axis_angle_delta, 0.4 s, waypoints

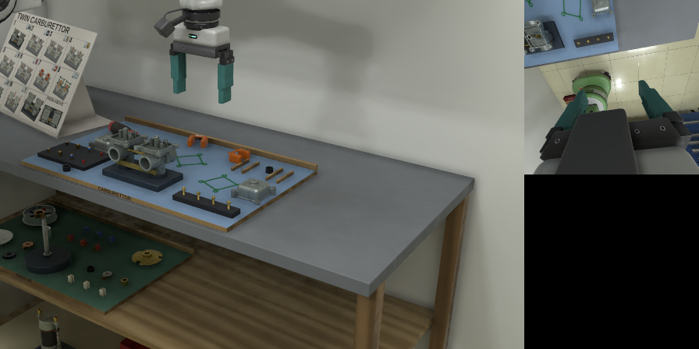R 525 -361 302, 0 0 -100, 0 -100 0, 94. Base. Camera -552 -1154 705, 78 48 -39, 53 -85 2

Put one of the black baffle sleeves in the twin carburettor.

position: 0.0 0.1 0.0
base: 2.9 -6.8 -0.1
